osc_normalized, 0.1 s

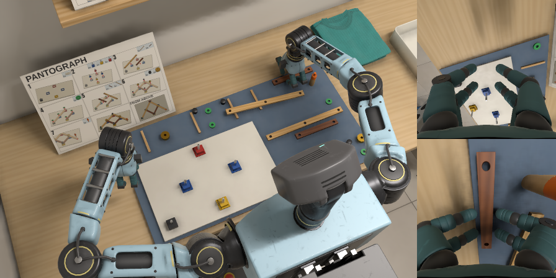R 613 -306 830, 0 0 -100, -100 -1 0, 25, tips 19 -21 110, 19 21 109, -19 21 109, -19 -21 109. L 417 339 979, 0 0 -100, 95 -31 0, 31, tips 18 23 131, 19 -24 131, -19 -23 131, -19 24 131. Base. Camera -139 309 2242, 41 -16 -90, -39 -92 -1

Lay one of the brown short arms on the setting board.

[0.000, 0.000, 0.000, 0.000, 0.000, 0.000, 0.64, 0.000, 0.029, 0.004, 0.000, -0.034, -0.002, 0.000, -0.030, 0.000, 0.000, 0.033, -0.002, 0.000, 0.000, 0.000, 0.000, 0.000, 0.000, 0.45, 0.000, 0.000, 0.000, 0.000, 0.000, 0.000, 0.000, 0.000, 0.000, 0.000, 0.000, 0.000, 0.000, 0.000, 0.000]
